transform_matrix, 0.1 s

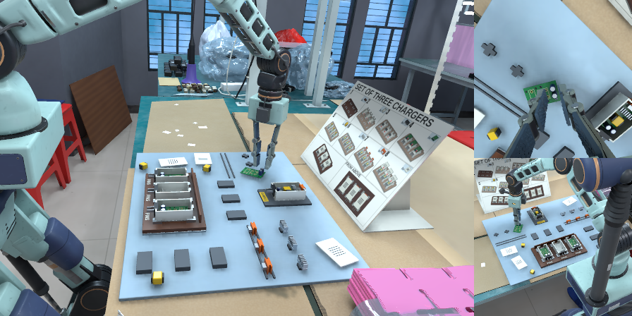R 609 177 59, 1 0 -100, 80 -60 0, 22. Base. Camera 290 -722 489, 24 88 -41, 97 -23 8
matrix: 0.596 0.803 0.006 0.609 0.803 -0.596 0.001 0.177 0.004 0.004 -1.000 0.059; gripper: 0.022
base: 0.000 0.000 0.000

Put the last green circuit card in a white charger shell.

matrix: 0.596 0.803 0.006 0.608 0.803 -0.596 0.001 0.175 0.004 0.004 -1.000 0.050
